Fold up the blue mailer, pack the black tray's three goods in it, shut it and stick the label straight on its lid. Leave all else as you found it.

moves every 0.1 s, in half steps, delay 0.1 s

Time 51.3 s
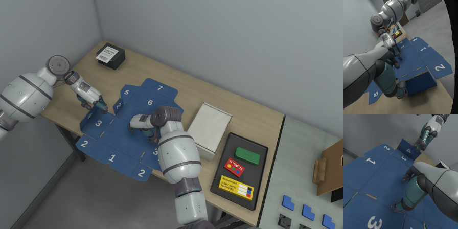C557 R481744375499600501410499544054t522507653i521608655m509555587e531686259 L428725397512599495408513537031t524477637i524405640m508446593e340693322

Rt500505500i500497500 L443476477499472494500t499502501
Rt500505500i500499500m500500499 L466490437499456494500
Rt500504500m500500502 L480500412498448492500
Rt500504501m500500504 L486502411498448492500
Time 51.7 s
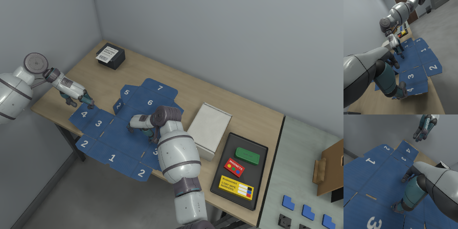C557 R480744376499600501410499544055t522506653i521607654m509555583e530686259 L415719393516599498403516520033t524478639i524405640m508446593e326695313

Rt500503501i500499500m500500504 L500512417500448491500
Rm500500503 L516522422502448490500
Rm500500502 L530530426502446490500e497558367
Rm500500502 L536534430504446491500e520562364
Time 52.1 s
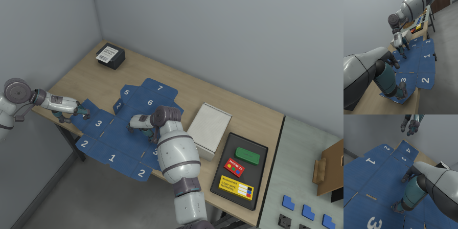C557 R480744375499600501410499544055t521505653i521607654m509554588e530686259 L415721376521598505404522484033t524479639i524405640m508446593e314705288

Rt500503500i500500501 L539534431505448493500e542564357
Rm500500502 L538536429505448493500e562564349
L539534431505448493500e586562339
L541538430505446493500e604554330
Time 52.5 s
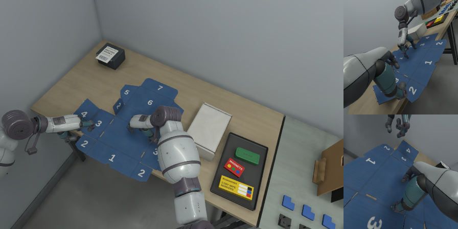C557 R480744375499600501410499544055t521506653i521607655m509554590e530686258 L422726362523596516417528451033t524479639i524405640m508446593e321717260

L541536430504446494500e601536336
L538532434504450494500e587516353
L525520460503468496500e556504407
L512512485e527500460
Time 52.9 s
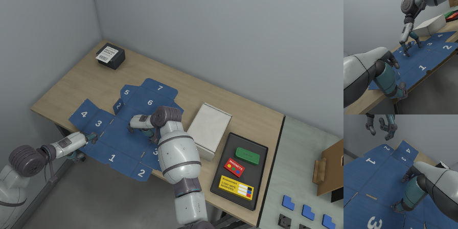C557 R480744375499600501410498544055t521506653i521607655m509554591e531686258 L429732348521594526442533426033t524479639i524405640m508446593e339725228

Ri501500500 L504506503501498502500e506500495
Rt501503501i501499500
Rt500503501m500500499
hold
